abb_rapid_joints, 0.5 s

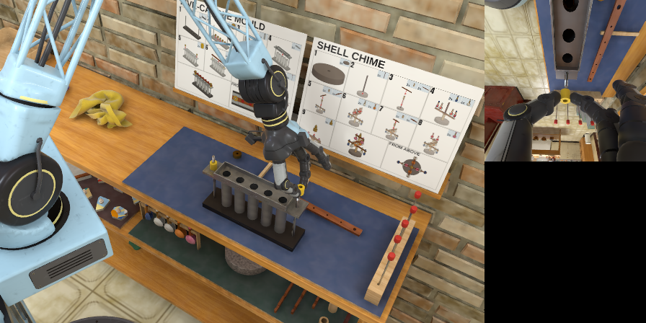R joints -21 34 -28 123 -25 17 -1, 652 -138 232, 16 -39 -91, 93 38 0, 14, tips 0 -20 176, 30 95 177, 0 18 178, -30 94 176. Torso joints 594. Camera 79 -702 1078, 42 58 -70, 82 -57 1
MoveAbsJ [-20.5,33.9,-28.4,123.1,-25.3,16.7,-0.7], vmax, fine, tool0;
g_MoveTo 14.0;
Set_thumb [0.0,-19.8,175.6];
Set_index [30.3,94.6,176.6];
Set_middle [0.0,17.5,177.8];
Set_ring [-30.3,94.4,176.3];
Set_torso [594.0];

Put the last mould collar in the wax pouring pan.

MoveAbsJ [-22.6,34.9,-30.4,124.1,-25.6,13.9,1.2], vmax, fine, tool0;
g_MoveTo 0.4;
Set_thumb [0.0,-12.3,172.7];
Set_index [30.3,94.5,176.7];
Set_middle [0.0,5.9,173.7];
Set_ring [-30.3,94.9,176.6];
